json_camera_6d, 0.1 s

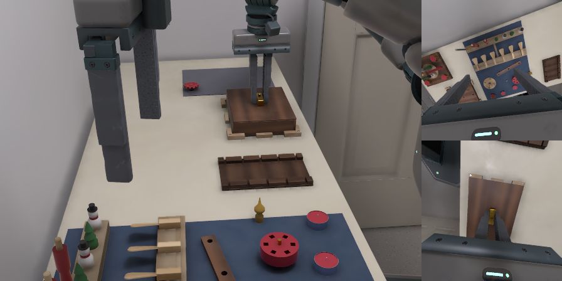R 119 -106 1249, 2 88 48, -100 5 -4, 16. L -81 -5 558, 3 88 48, 12 -48 87, 128. Base. Camera 563, -3 -88 -48
{"right": {"position": [0.119, -0.106, 1.249], "rotation": [0.062, 0.478, -0.876, -0.998, 0.049, -0.044], "gripper": 0.016}, "left": {"position": [-0.081, -0.005, 0.558], "rotation": [-0.993, -0.031, 0.115, 0.116, -0.480, 0.870], "gripper": 0.128}, "base": [0.000, 0.000, 0.000]}

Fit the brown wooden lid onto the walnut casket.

{"right": {"position": [0.119, -0.106, 1.248], "rotation": [0.062, 0.478, -0.876, -0.998, 0.050, -0.043], "gripper": 0.052}, "left": {"position": [-0.081, -0.005, 0.558], "rotation": [-0.993, -0.032, 0.114, 0.116, -0.479, 0.870], "gripper": 0.128}, "base": [0.000, 0.000, 0.000]}
